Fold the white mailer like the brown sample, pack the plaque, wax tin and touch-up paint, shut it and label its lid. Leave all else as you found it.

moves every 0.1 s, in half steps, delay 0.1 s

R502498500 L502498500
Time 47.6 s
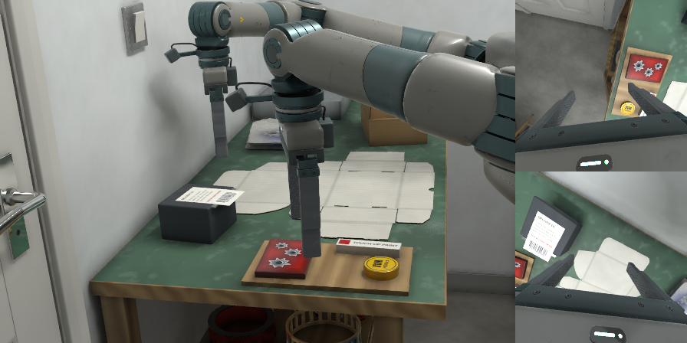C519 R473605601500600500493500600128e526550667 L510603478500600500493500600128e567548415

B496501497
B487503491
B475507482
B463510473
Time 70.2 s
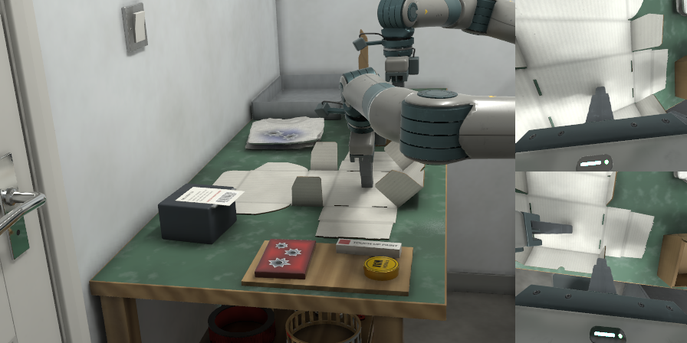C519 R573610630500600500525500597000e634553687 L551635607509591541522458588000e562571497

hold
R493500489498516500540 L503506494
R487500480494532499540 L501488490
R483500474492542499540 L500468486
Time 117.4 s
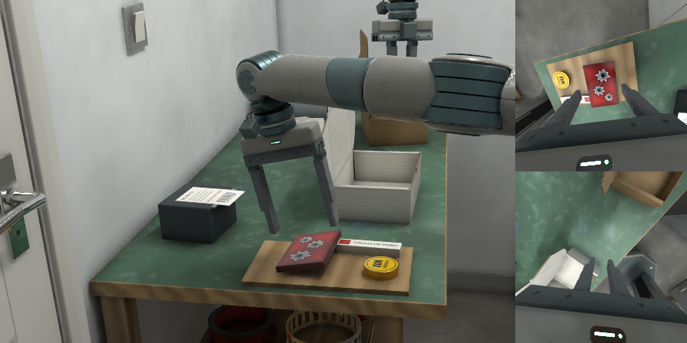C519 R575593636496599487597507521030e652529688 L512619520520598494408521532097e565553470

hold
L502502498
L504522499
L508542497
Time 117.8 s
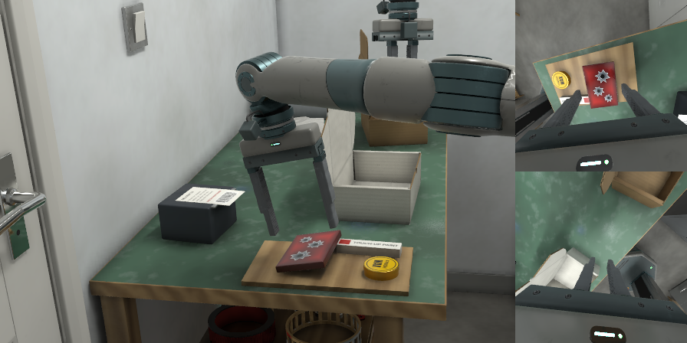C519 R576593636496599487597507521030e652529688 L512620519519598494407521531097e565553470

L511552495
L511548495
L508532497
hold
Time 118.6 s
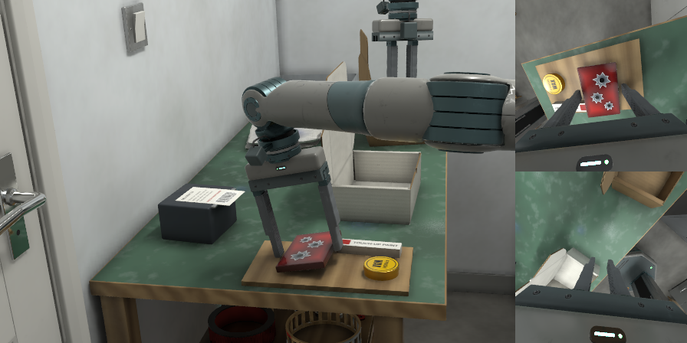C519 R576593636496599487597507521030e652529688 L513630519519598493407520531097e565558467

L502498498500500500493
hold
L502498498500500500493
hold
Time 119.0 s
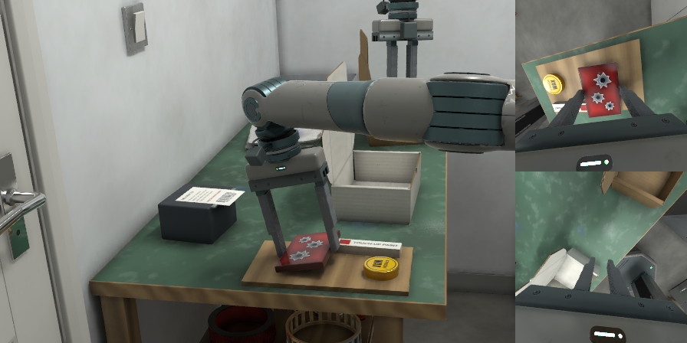C519 R576593635496599487597507521030e652529688 L513630519519598493407521531086e565558467

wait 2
L502480500500500500493
L502458500501500504504e504474503
L502414500506500517500
L510384499510502530500
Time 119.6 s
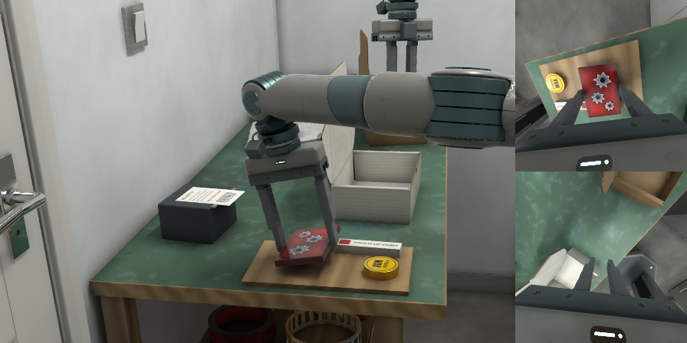C519 R575593635496599487597507521030e652529688 L513626519518598494407519531084e565556467

L544388504512510532500
L584418509511522524500
L613460515507542511500
L624486521504560503500e523486453
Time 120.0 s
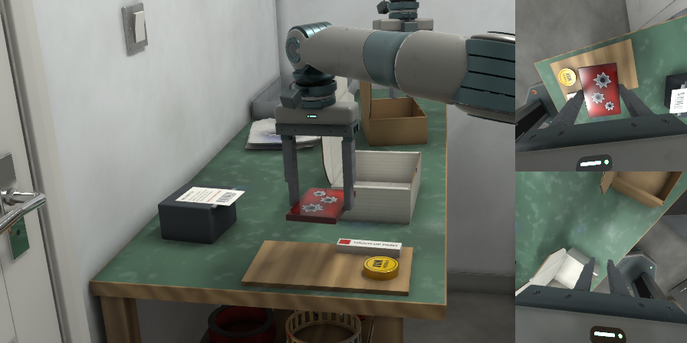C519 R576593635496599487597507521030e652529688 L520610520501600499407501537084e571544453

L616500540500570498500
L598502564500574498500
L572500594498574498500
L551500616498574498500
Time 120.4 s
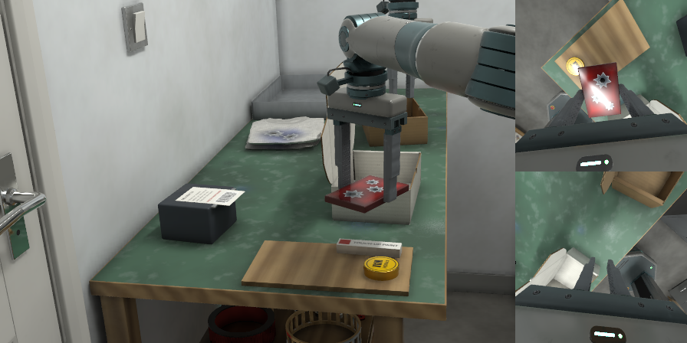C519 R576593635496599487597507521030e652529688 L541608528499600500433499574084e574542448

L539498628500574498500e467500613
L537498632500574498500e472500615
L537498632502574500500e478502618
L537496630502574500500e482506621
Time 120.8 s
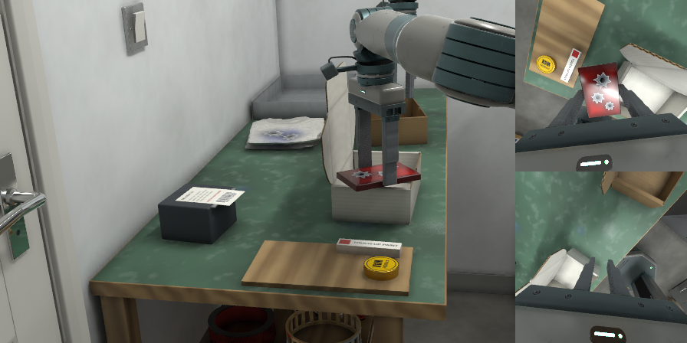C519 R575593636496599487597507521030e652529688 L548608551500600499474501596084e569542466

L537496630502572500500e487510623
L537498630502570500500e493512626
L536498634502556500500e501510631
L532502634502538500500
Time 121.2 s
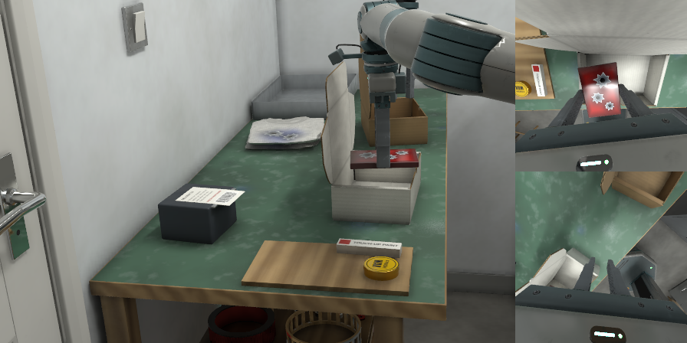C519 R576593636496599487597507521030e652529688 L554608572501600500513500599084e567543488

L517528617
L498558591502506502500
L489580551
L491586519
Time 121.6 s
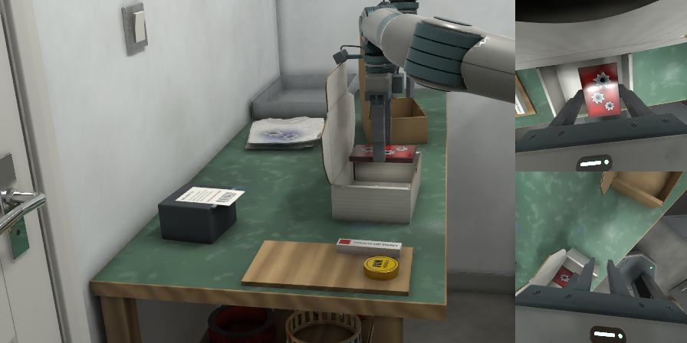C519 R576593636496599487597507521030e652529688 L557614595501600500530500595084e568546509

L498586502
L501580496
L502562498500500500500
L500540498
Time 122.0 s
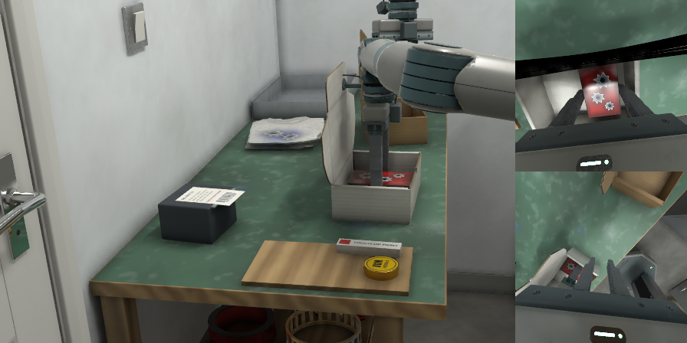C519 R576593635496599487597507521030e652529688 L557630597500600500530500595084e566555512

L500520498
L501506496
hold
hold
hold
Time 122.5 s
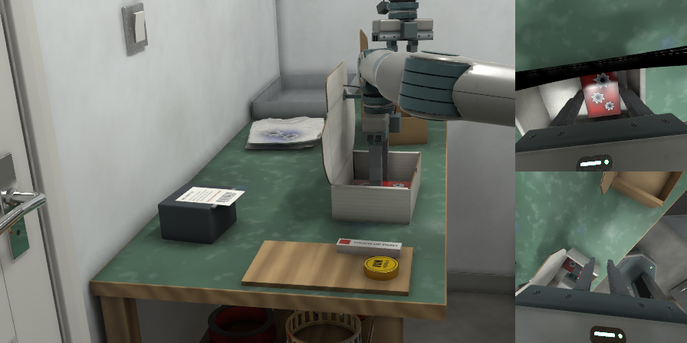C519 R576593636496599487597507521030e652529688 L556634597500600500530500595084e566559512

hold
L502498498
L502498498500500500510
L502498498500500500505
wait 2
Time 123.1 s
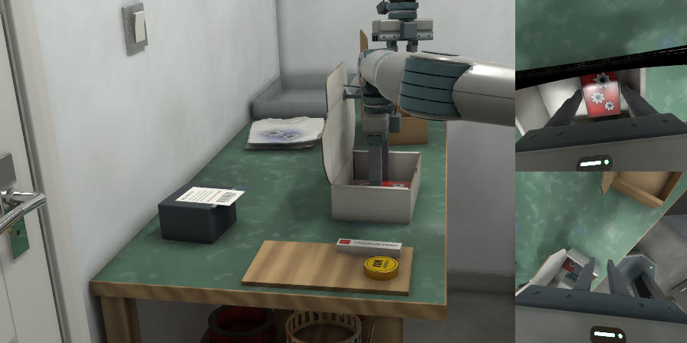C519 R576593636496599487597507521030e652529688 L556634597500600500530500595094e566559512

hold
hold
L502468498
L504416497
L508374483e512430483
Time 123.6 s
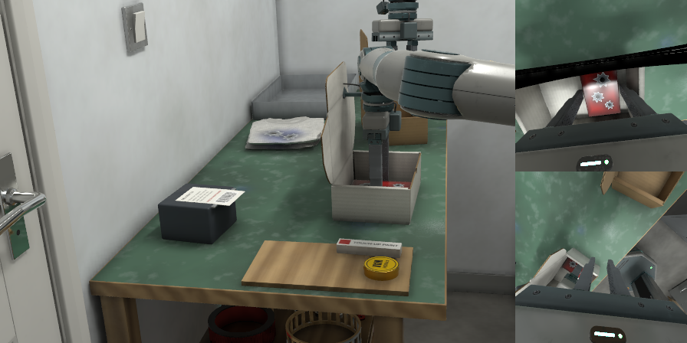C519 R576593636496599487597507521030e652529688 L557633597500600500530500595089e566558512

L513364461e513418463
L510392425500494500500
L495438384500482500500
L481478358500468498500
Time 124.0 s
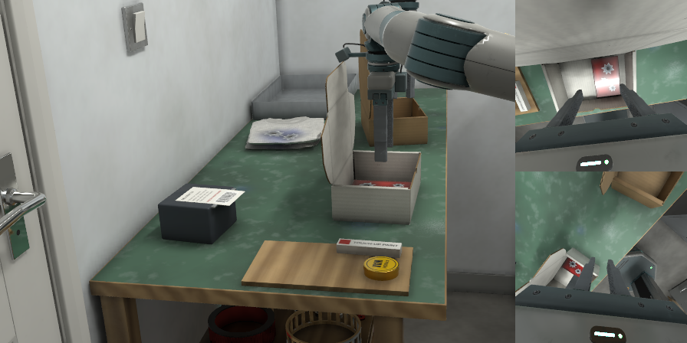C519 R576593636496599486597507521030e652529688 L558610588499600500528500596089e568545506

L472496345500458498500
L471502343500452498500e503500355
L473500343498450500500
L473500343498450500500
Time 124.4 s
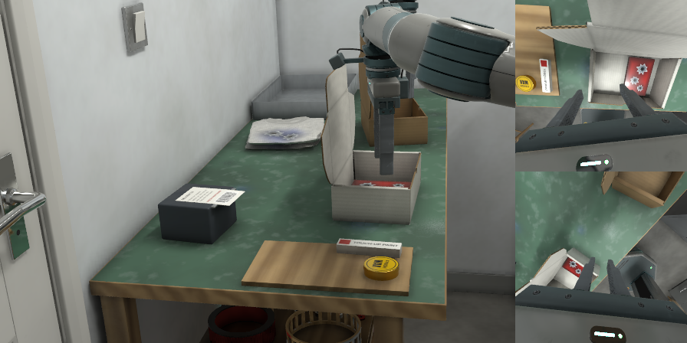C519 R575593635496599487597507521030e652529688 L553609561500600501502499600089e567543480

L473500343498450500500
L473500343500450498500e534510367
L473500343500450498500e541510372
L472500345500450500500e547514379
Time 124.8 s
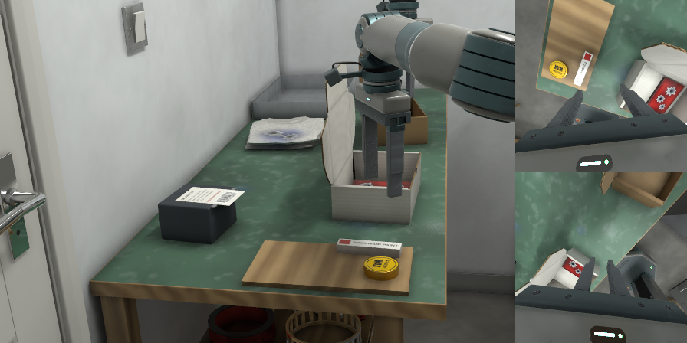C519 R576593636496599487597507521030e652529688 L547609533500600501471499596089e571544454

L472502345498450500500e549520388
L476528364498460500500e543528407
L481572399498476500500
L490586440
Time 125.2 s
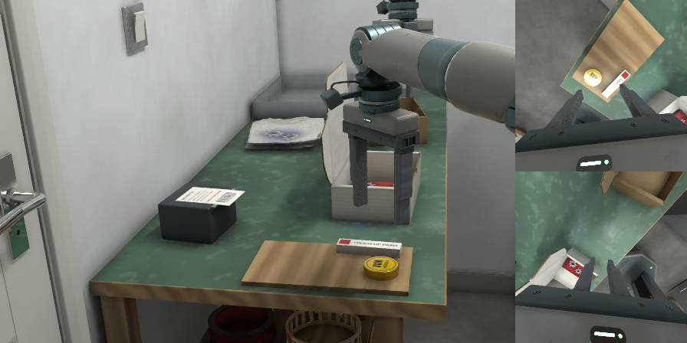C519 R576593635496599487597507521030e652529688 L542612507500600501446499584089e580547433

L498560473
hold
hold
L502496500
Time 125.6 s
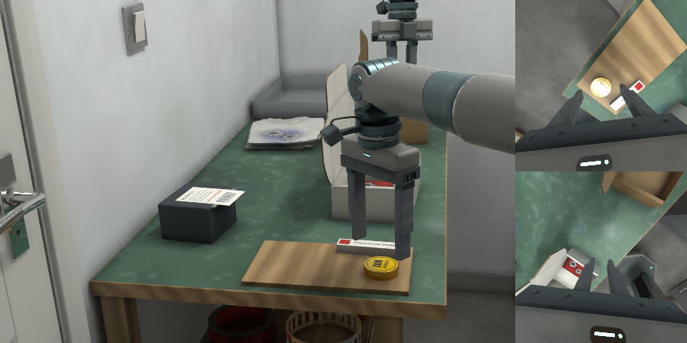C519 R575593635496599487597507521030e652529688 L541622502500600500444500583089e582553427

hold
hold
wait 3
L500520500500500500483
L500544500
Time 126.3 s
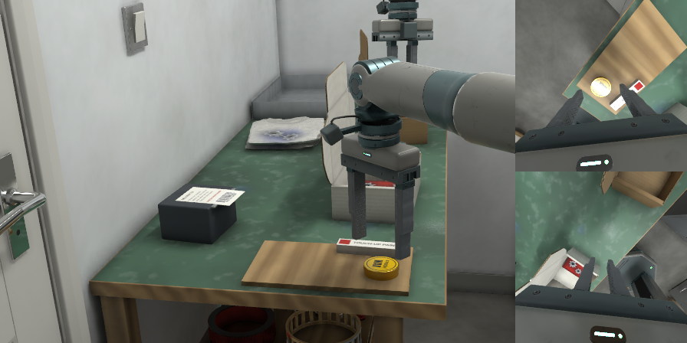C519 R576593635496599487597507521030e652529688 L541622502500600500444500583089e582553427

L502558498
L502552498
L502532498
hold
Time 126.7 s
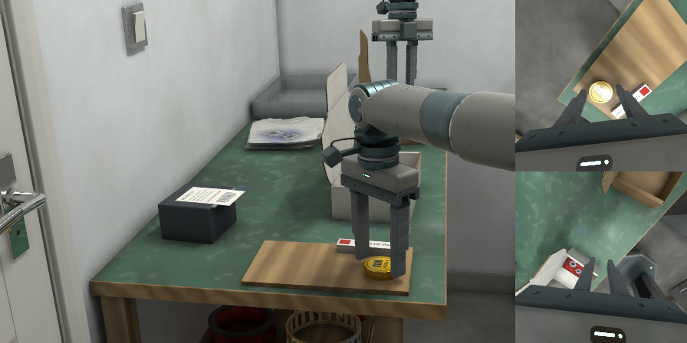C519 R575593635496599487597507521030e652529688 L541631502500600500444500583072e581557427

hold
L502498500
hold
L502498500500500500497
hold
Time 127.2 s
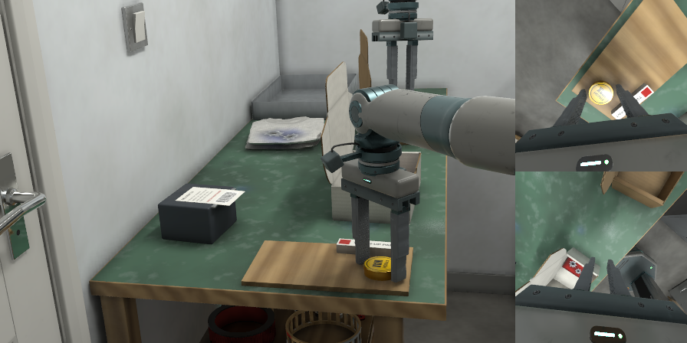C519 R576593635496599487597507521030e652529688 L541632502500600500444500583072e581558427

L502498500500500500497
hold
L502498500500500500497
hold
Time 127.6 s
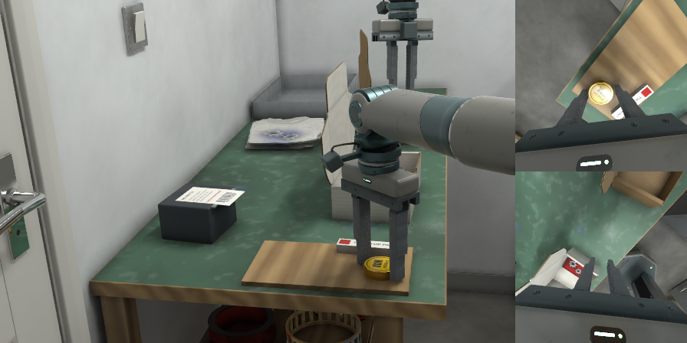C519 R576593635496599487597507521030e652529688 L541632502500600500444500583063e581558427

L502498500500500500497
hold
L502498500500500500497
hold
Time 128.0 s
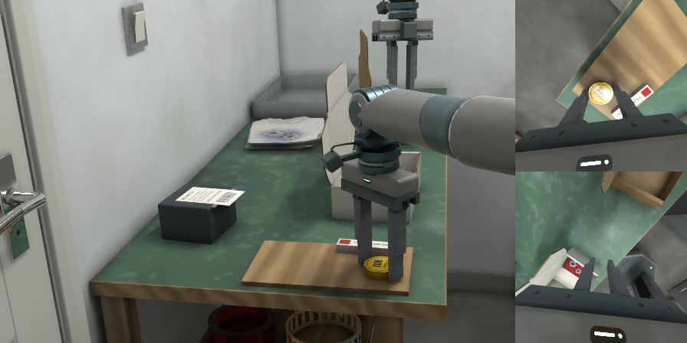C519 R576593635496599487597507521030e652529688 L541632502500600500444500583058e581558427

L502498498500500502497
hold
hold
hold
